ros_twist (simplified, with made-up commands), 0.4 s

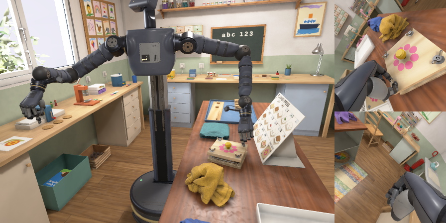R 578 -445 294, 0 -1 -100, 100 0 0, 0, tips 21 44 80, 17 48 125, 6 43 74, -10 40 66, -22 39 60. L 348 523 72, 5 16 -99, -95 32 1, 5, tips 20 -34 125, 15 -63 127, 7 -44 74, -10 -40 66, -21 -39 59. Base. Camera 1392 246 629, -93 -12 -34, -11 99 -5

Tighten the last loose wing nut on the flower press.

right_twist: {linear: {x: 0.000, y: 0.000, z: 0.000}, angular: {x: 0.00, y: 0.00, z: 0.00}}
right_gripper: {position: 0.000}
right_thumb: {thumb_x: 0.000, thumb_y: 0.000, thumb_z: 0.000}
right_index: {index_x: 0.000, index_y: 0.000, index_z: 0.000}
right_middle: {middle_x: 0.000, middle_y: 0.000, middle_z: 0.000}
right_ring: {ring_x: 0.000, ring_y: 0.000, ring_z: 0.000}
right_little: {little_x: 0.000, little_y: 0.000, little_z: 0.000}
left_twist: {linear: {x: 0.001, y: 0.000, z: 0.001}, angular: {x: 0.03, y: -0.03, z: -0.65}}
left_gripper: {position: 0.000}
left_thumb: {thumb_x: -0.011, thumb_y: -0.005, thumb_z: -0.003}
left_index: {index_x: 0.002, index_y: 0.010, index_z: -0.004}
left_middle: {middle_x: 0.000, middle_y: 0.000, middle_z: 0.000}
left_ring: {ring_x: 0.000, ring_y: 0.000, ring_z: 0.000}
left_little: {little_x: 0.000, little_y: 0.000, little_z: 0.000}
cmd_vel: {linear: {x: 0.000, y: 0.000}, angular: {z: 0.000}}
